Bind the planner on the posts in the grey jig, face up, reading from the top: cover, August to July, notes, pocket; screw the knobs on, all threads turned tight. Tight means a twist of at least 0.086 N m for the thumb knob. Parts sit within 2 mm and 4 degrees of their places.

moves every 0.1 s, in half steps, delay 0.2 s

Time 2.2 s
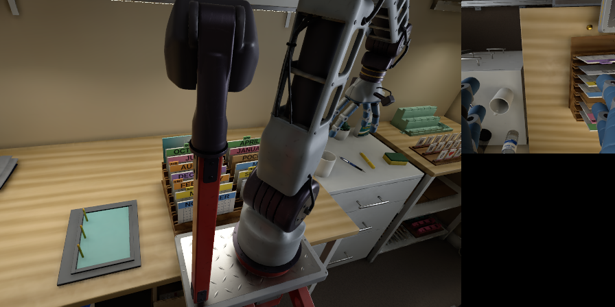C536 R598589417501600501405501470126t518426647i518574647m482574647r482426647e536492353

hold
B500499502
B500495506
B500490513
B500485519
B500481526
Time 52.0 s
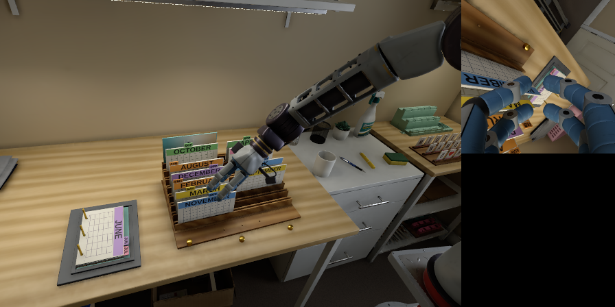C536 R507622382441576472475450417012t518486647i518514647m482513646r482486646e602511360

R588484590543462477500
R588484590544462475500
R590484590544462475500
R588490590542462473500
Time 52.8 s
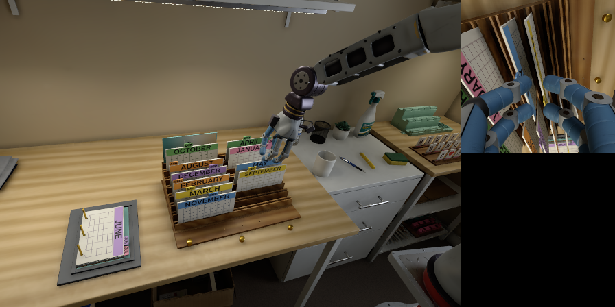C536 R546618420479598504522509403012t518486647i518514647m482513646r482486646e615505362

R515506521
R505504508504498498500
hold
hold
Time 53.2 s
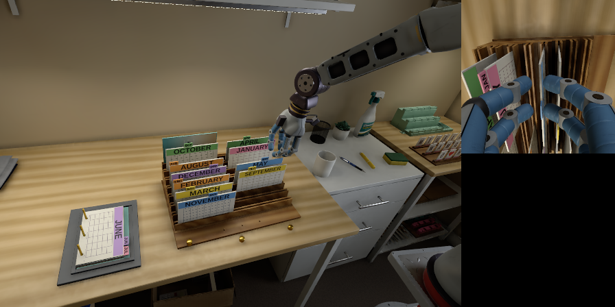C536 R551619426484598511530516406012t518486647i518514647m482513646r482486646e616505362

R500516500
R500530502502500498500
R500532500
R500526500
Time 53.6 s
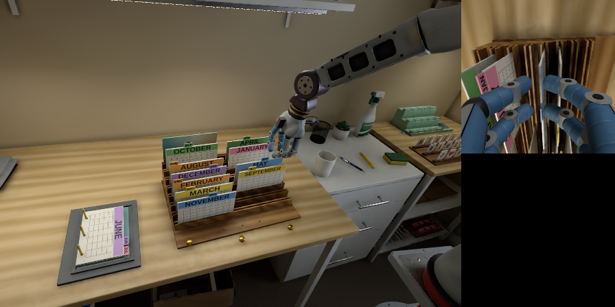C536 R551622426485598512530516406012t518486647i518514647m482513646r482486646e615506363

R500522500
R500520500t500502500i500498500m500499501r500501501
Rt500505500i500494500m500496501r500504501
Rt500505500m500496500r500505500
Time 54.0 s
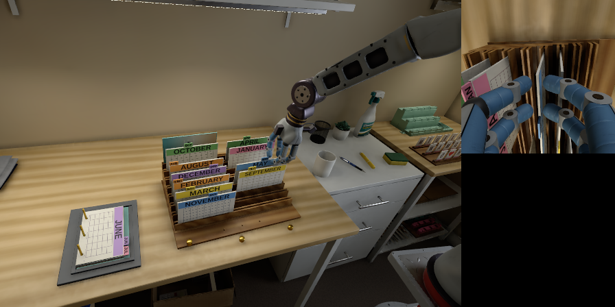C536 R551627426485598512530517406011t518486647i518513647m482513646r482486647e613508365

Rt500505500i500494500m500494500r500506500
Rt500505500i500495500m500494500r500506500
Rt500501500i500499500m500495500r500506500
Rt500512494i500483491m500484492r500516492
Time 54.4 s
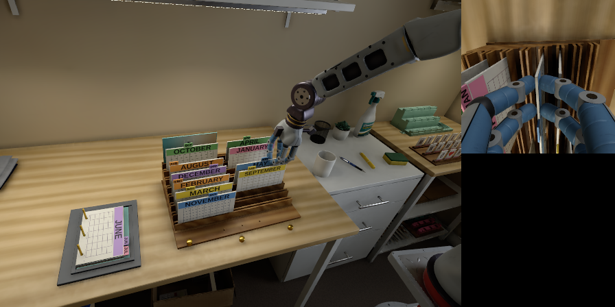C536 R551628426485598512530517406001t518491647i518508648m482509647r482491647e613508365

R498502500t500523486i500467478m500469479r500531479
R498500500t500531478i500458466m500459466r500541466
R500486500t500529480i500459468m500460468r500540468
R500468502m500461469r500539469
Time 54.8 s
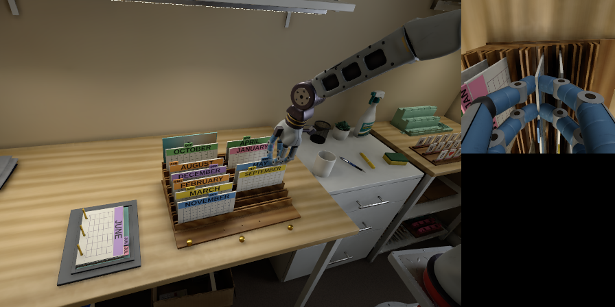C536 R551627426485598512530516406000t518494646i518506646m482506646r482494646e612508365

R500452502i500460469m500461470
R500442502
R498428502498504502500
R494418502494510506500
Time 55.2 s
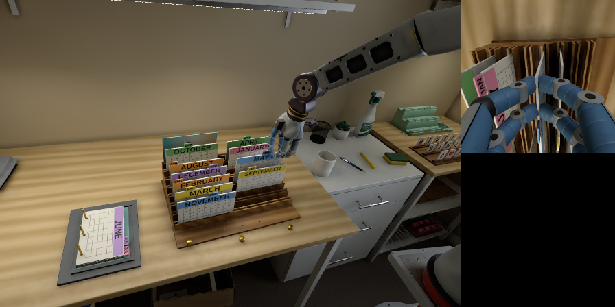C536 R551618426485598512530517406000t518494646i518506646m482506646r482494646e616505362

R486400501487520515500
R472394494479530521500
R442414476472534528500
R415444460468536530500
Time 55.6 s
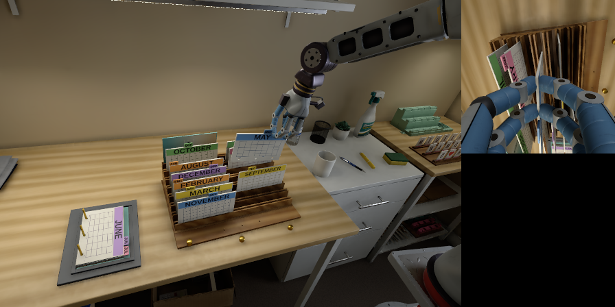C536 R547597426476597506515510402000t518494646i518506646m482506646r482494646e622502358

R400478447468532528500
R396504437468528524500
R397522433467526522500
R401532430467526520500
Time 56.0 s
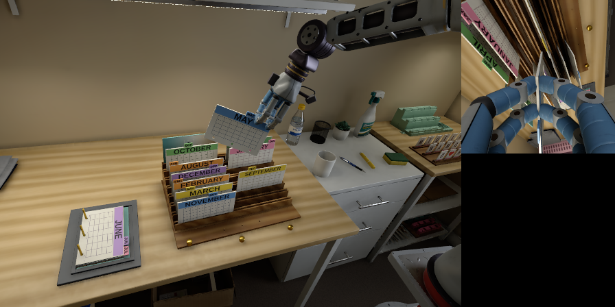C536 R524591413455589490489484402000t518494646i518506646m482506646r482494646e618503358

R403540430467526520500
R405548430467524518500
R407550428469524516500
R407550428469526516500
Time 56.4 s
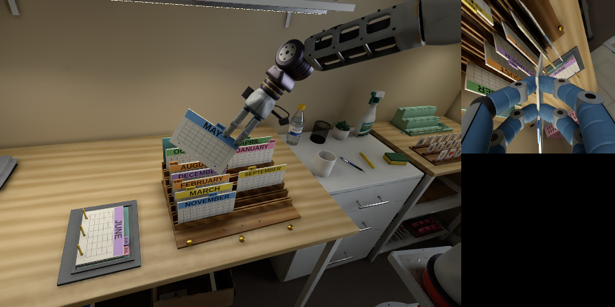C536 R505598399443580481477462411000t518494646i518506646m482506646r482494646e608507359

R407548428469526516500
R407548430469526516500
R407548428469526516500
R407550428469526516500
